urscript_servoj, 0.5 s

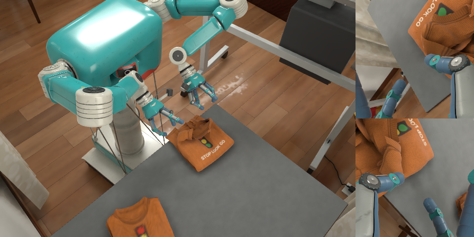R joints 118 39 -104 142 -130 86 40, 402 -95 884, 75 2 -66, 8 -100 6, 40, tips 0 -27 123, 95 0 110, 0 27 123, -96 0 109. L joints 108 45 -99 138 -143 83 20, 446 87 888, 79 -14 -60, -25 -96 -11, 40, tips 0 27 123, 96 0 108, 0 -27 123, -92 0 112. Torso joints 313. Base. Camera 836 -577 1841, -37 46 -81, 78 63 0
servoj([2.0682, 0.6738, -1.8078, 2.4715, -2.2624, 1.5052, 0.6980]) # right
rq_move(173) # right
set_thumb([0.000, -0.027, 0.123]) # right
set_index([0.095, 0.000, 0.110]) # right
set_middle([0.000, 0.027, 0.123]) # right
set_ring([-0.096, 0.000, 0.109]) # right
servoj([1.8865, 0.7920, -1.7263, 2.4050, -2.4880, 1.4547, 0.3541]) # left
rq_move(174) # left
set_thumb([0.000, 0.027, 0.123]) # left
set_index([0.096, 0.000, 0.108]) # left
set_middle([0.000, -0.027, 0.123]) # left
set_ring([-0.092, 0.000, 0.112]) # left
set_torso([0.313])
set_base([0.000, 0.000, 0.0000])

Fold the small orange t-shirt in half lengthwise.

servoj([2.0755, 0.6924, -1.7874, 2.4586, -2.2215, 1.4856, 0.6783]) # right
set_index([0.097, 0.000, 0.108]) # right
set_middle([0.000, 0.027, 0.124]) # right
servoj([1.8925, 0.8061, -1.7076, 2.4044, -2.4581, 1.4378, 0.3496]) # left
set_middle([0.000, -0.027, 0.124]) # left
set_ring([-0.096, 0.000, 0.108]) # left
